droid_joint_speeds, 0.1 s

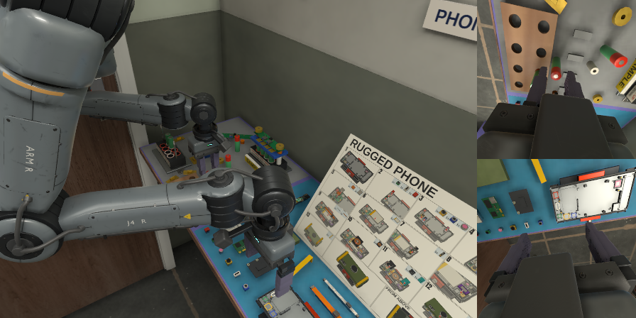R joints -29 -9 17 124 7 -94 -27, 240 -330 926, 0 0 -100, 0 -100 0, 94. L joints -10 7 -35 103 11 -91 114, 309 74 875, 0 0 -100, 100 0 0, 32. Torso joints 606. Base. Camera -1 -640 1497, 40 69 -60, 86 -51 -2

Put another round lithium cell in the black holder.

[0.00, 0.00, 0.00, 0.00, 0.00, 0.00, 0.00, 0.00, -0.01, -0.01, 0.02, -0.04, 0.00, 0.04, -0.02, 0.66, 0.000, 0.000, 0.000, 0.00]
